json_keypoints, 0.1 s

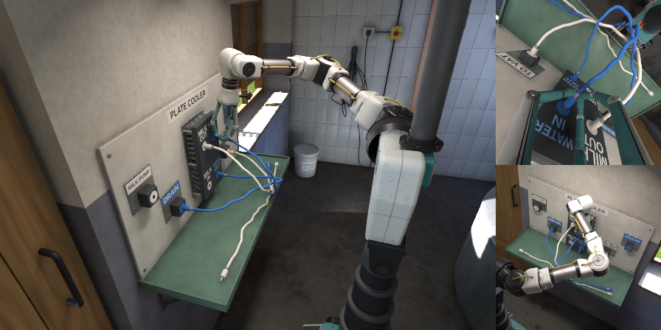R 602 -225 287, 16 6 -99, -25 97 1, 4, tips 0 -12 198, -1 5 199, -3 7 197. Base. Camera 99 709 782, 35 -79 -50, -92 -38 -4
{"arm": {"points": [582.7, -231.8, 404.8, 605.2, -236.3, 286.4, 599.2, -213.5, 286.7], "thumb": [0.0, -11.8, 197.7], "index": [-1.1, 5.3, 198.7], "middle": [-3.0, 6.7, 196.6]}, "base": [0.0, 0.0, 0.000]}

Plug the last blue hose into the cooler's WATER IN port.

{"arm": {"points": [578.1, -231.9, 409.0, 616.5, -269.6, 291.9, 591.8, -179.1, 292.3], "thumb": [0.0, 30.0, 176.8], "index": [-47.9, -27.7, 160.8], "middle": [38.7, -22.1, 166.4]}, "base": [0.1, 0.0, 0.000]}
